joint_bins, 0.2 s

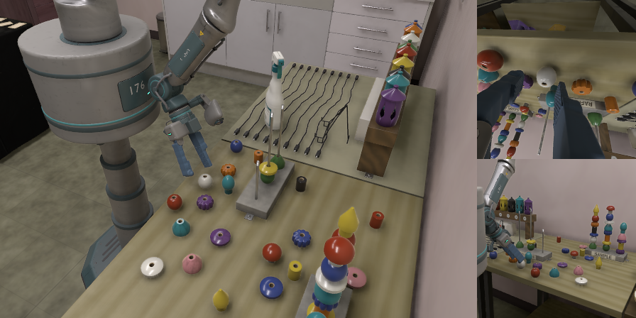R joints -9 81 138 14 -72 15, 371 -6 60, 56 -15 -82, 26 97 0, 56. Torso joints 412. Base. Camera 829 -688 731, -36 69 -62, 89 46 0

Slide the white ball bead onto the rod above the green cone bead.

134 136 112 127 135 123 158 128 128 128 128
